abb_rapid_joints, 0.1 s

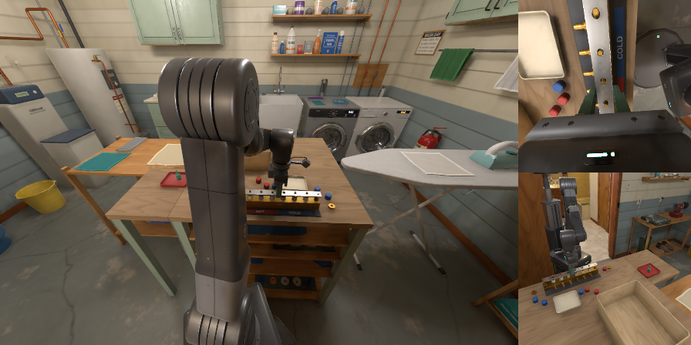R joints 33 21 92 0 67 -100, 375 -286 946, 0 0 -100, -92 40 0, 30. Torso joints 357. Base. Camera -87 -32 1415, 76 -28 -58, -35 -94 0
MoveAbsJ [33.4,21.0,92.1,0.1,66.8,-100.0], vmax, fine, tool0;
g_MoveTo 29.6;
Set_torso [356.8];
Set_base [0.0,0.0,0.0];

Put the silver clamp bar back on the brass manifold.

MoveAbsJ [33.4,21.4,92.7,0.1,65.7,-99.9], vmax, fine, tool0;
g_MoveTo 19.6;
Set_base [-0.1,-0.2,0.0];
